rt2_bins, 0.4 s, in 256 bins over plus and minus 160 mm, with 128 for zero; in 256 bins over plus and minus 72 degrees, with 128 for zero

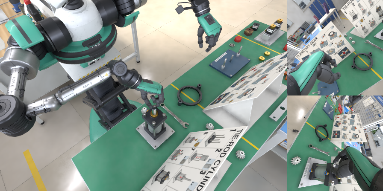R 460 29 150, 34 -16 -93, 39 92 -1, 3, tips 15 33 124, 16 60 125, 6 44 74, -10 40 66, -22 39 60. L 423 365 220, 1 1 -100, -100 9 0, 10, tips 15 -29 124, 15 -64 126, 6 -43 74, -10 -40 66, -22 -39 60. Base. Camera 756 -223 733, -50 34 -80, 65 76 -8

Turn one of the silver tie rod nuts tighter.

0 129 128 128 128 128 127 255 133 160 110 135 97 109 128 128 126 128 128 126 129 129 126 128 128 128 128 128 128 230 128 128 128 128 128 128 128 128 128 128 128 128 128 128 128 128 128 128
